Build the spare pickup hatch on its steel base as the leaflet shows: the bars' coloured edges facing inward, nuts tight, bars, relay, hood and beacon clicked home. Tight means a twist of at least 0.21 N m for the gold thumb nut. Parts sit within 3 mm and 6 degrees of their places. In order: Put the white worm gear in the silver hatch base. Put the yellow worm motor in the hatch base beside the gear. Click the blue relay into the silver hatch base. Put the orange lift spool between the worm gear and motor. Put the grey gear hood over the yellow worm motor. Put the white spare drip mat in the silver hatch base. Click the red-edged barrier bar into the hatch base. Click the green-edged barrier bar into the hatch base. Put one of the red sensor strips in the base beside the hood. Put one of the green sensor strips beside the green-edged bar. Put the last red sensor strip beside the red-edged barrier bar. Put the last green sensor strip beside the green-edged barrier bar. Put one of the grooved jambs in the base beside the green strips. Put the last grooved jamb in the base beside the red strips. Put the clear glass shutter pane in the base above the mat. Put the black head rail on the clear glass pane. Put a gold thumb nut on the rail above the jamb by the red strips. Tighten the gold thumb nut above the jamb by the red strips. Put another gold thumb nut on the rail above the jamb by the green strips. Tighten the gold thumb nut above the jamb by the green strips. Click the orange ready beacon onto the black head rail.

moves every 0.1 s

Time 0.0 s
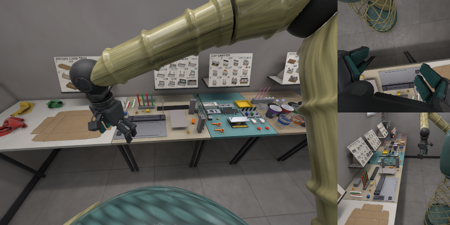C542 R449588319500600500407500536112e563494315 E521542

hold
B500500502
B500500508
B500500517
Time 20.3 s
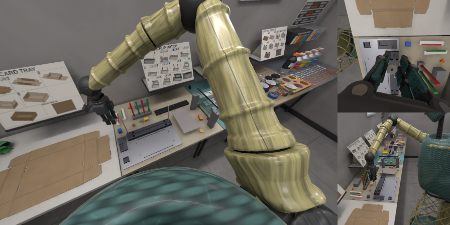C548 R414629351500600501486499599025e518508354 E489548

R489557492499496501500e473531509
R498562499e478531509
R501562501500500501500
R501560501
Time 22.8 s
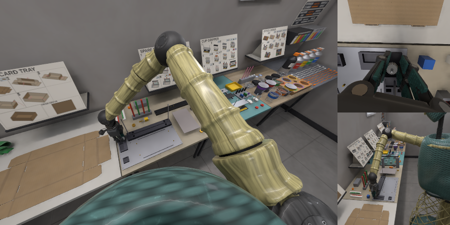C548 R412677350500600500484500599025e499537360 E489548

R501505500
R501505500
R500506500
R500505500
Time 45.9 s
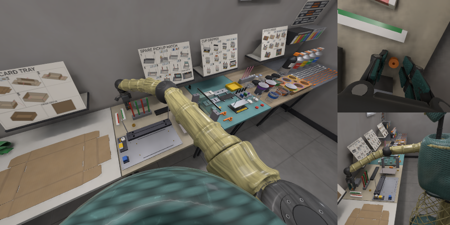C548 R406683435500600500458500591040e495587363 E489548

hold
R500500500501500500472
hold
hold
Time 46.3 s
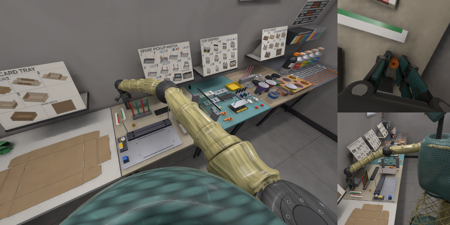C548 R406683435500600501458499591021e495587363 E489548

hold
R500498500
R500492500
R500485500
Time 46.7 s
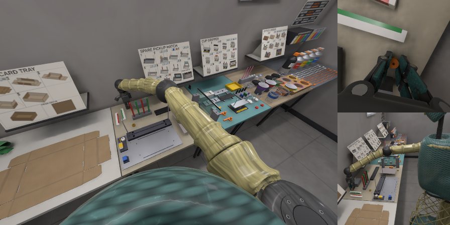C548 R406682435500600501458499591020e496586363 E489548

R500483499
R500484499
R500490500
hold
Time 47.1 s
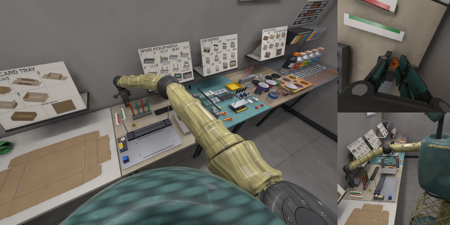C548 R406675435500600501458499591020e497581365 E489548

R500501500
hold
R500497499
R499484495e503484503
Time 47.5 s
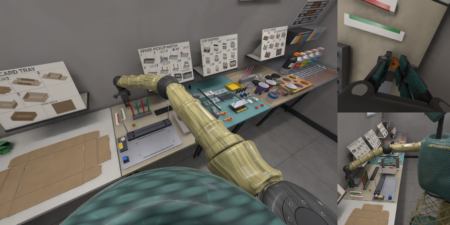C548 R406675435500600501458499591020e497581365 E489548

R496470489500501500500
R490461475500503500500
R484461459499504500500
R483468449499504500500
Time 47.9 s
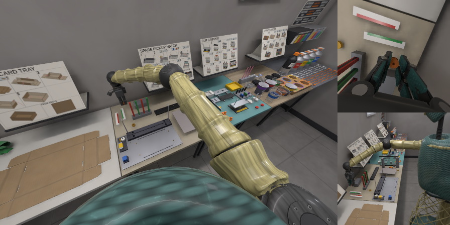C548 R402660424499600502462498592020e501566366 E489548

R484477444499505500500
R487484440499505500500
R492488438499505500500e503470497
R501491437499506500500e506468497
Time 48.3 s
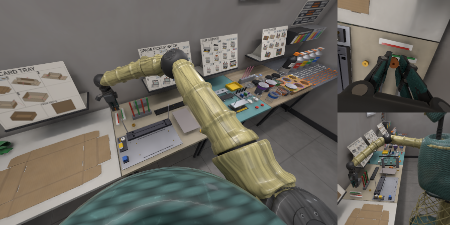C548 R396652398499600502469498595020e504551365 E489548

R509494437499506499500e509470497
R517497439498505500500e513473498
R523499441498505500500
R529501443499505500500
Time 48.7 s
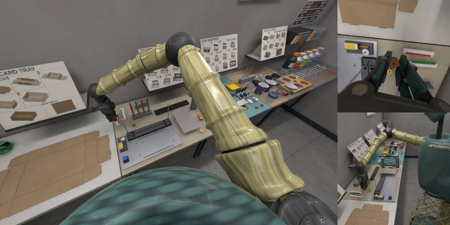C548 R401650375499600502476498597020e509537364 E489548

R532505447499504499500
R529520456499504499500
R522535468499503499500
R512539483499502500500
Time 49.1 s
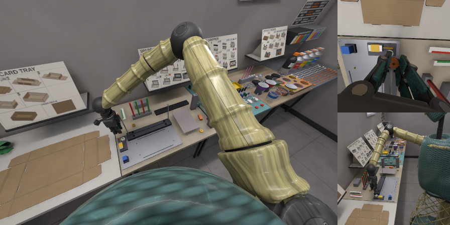C548 R414656353502600501482499598020e512532364 E489548

R504542491
R499501501500500500500
R498501501501500501500
hold
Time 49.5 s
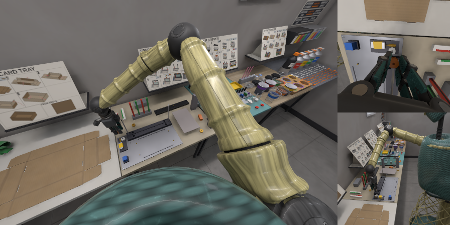C548 R416656352507600500481501598020e511532363 E489548

R501500499
hold
hold
R495498499500506501500
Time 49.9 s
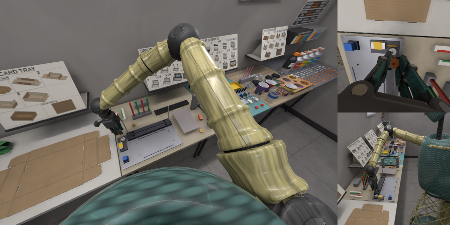C548 R415657352507600501481501598020e510533363 E489548

R488497495500514501500
R486498493501526500500
R488501494503537501500
R491504494503543501500e481485487
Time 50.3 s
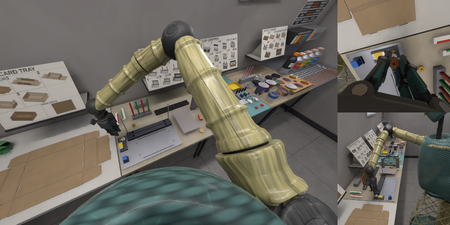C548 R410656350506600500519499598020e505530360 E489548

R493506495502544501500e481486487
R496508496502545501500
R498510496502545502500
R501510498502545502500
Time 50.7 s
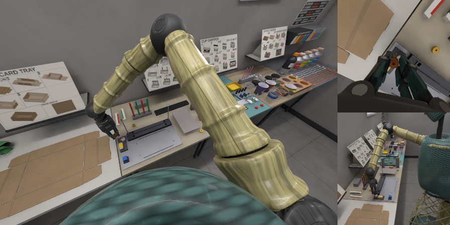C548 R408661348504600500577497564020e497525354 E489548

R504510499502546501500e484487485
R506510501501546501500e484486484
R507508501501545501500e486486485
R508506503501544501500e499495497
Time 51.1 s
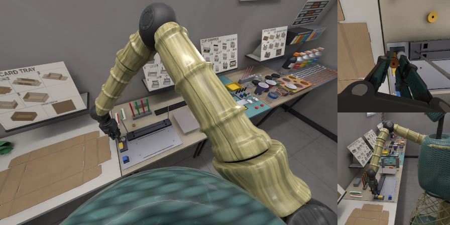C548 R410665348502600500600498499020e491519348 E489548

R509505504501542501500e510505508
R512505506500533501500e510503507
R514505506500520500500
R509503503500510500500
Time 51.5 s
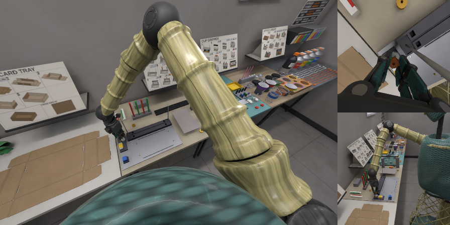C548 R415667350501600500587499452020e493519349 E489548

hold
hold
hold
hold
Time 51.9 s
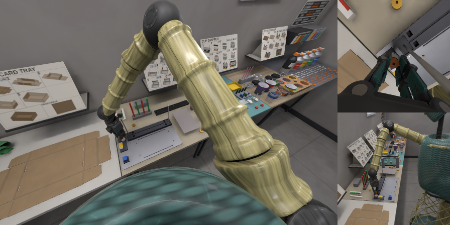C548 R416667351501600500586499449020e494519349 E489548

hold
R499502500
R499504500
R499505500
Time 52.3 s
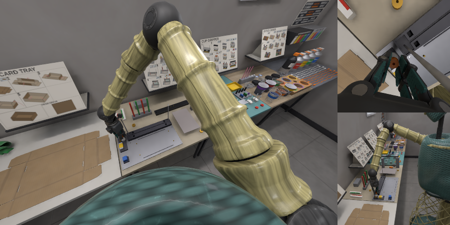C548 R416668351501600500586499449020e493520350 E489548

R499505500
R500505500
R500505500
R500505499
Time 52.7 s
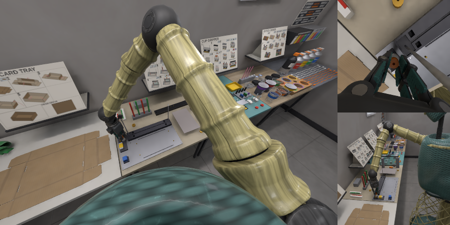C548 R415671351501600500586499449020e492521350 E489548

R500505499e503507505
R500507500e505511508
R500506500e505511508
R500505500e503507505
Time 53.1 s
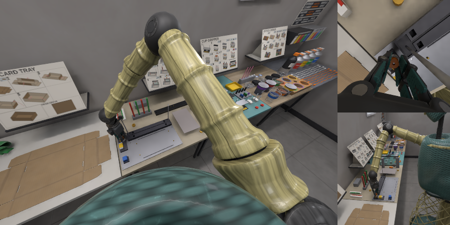C548 R416673351501600500586499449020e494525352 E489548

R500505500e500505502
R500505500
R500505500
R500500500
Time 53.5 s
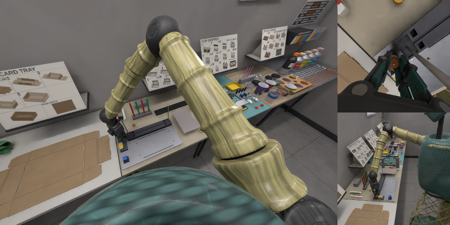C548 R416674351501600500586499449020e494527354 E489548

hold
hold
hold
hold
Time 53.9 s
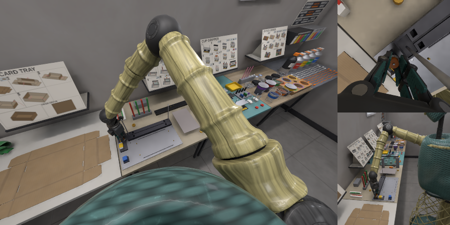C548 R416674351501600500586499449020e494526353 E489548

hold
R500500500500500500512
hold
hold
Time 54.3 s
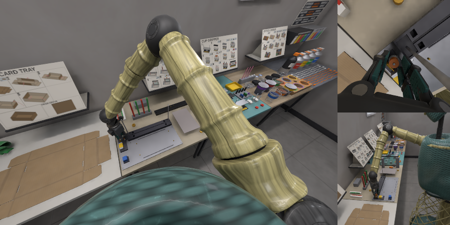C548 R416674351501600500586499449032e494526353 E489548

hold
R500497500
R500482500
R500465500
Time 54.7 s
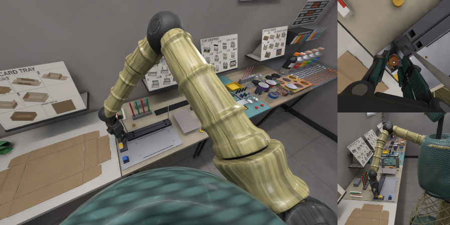C548 R416669351501600500586499449032e496524353 E489548

R501450500
R501441500
R500437500
R500438501
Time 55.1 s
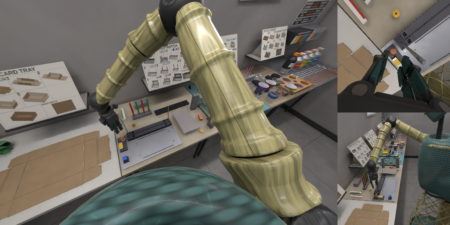C548 R416643351500600500586500449032e505510350 E489548

R500438504500502499500
R501441510501504498500
R504454528501505497500
R507470546501507496500
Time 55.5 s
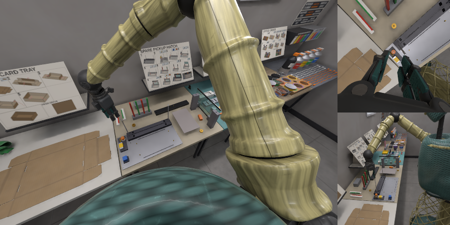C548 R417620360503600502583498444032e515499347 E489548

R509487558502508495500
R510499563503509495540
R510505562503509495540
R510507562504509495540
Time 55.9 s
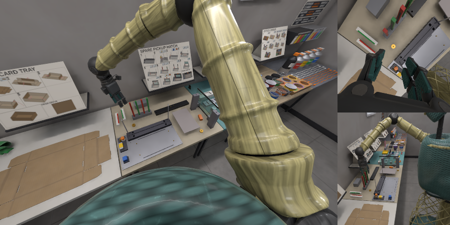C548 R422619386511599504574494433066e516504350 E489548

R510511562505510495500
R510514561505510496500
R510518560505510496500e482525508
R510522559506510495500e479530508
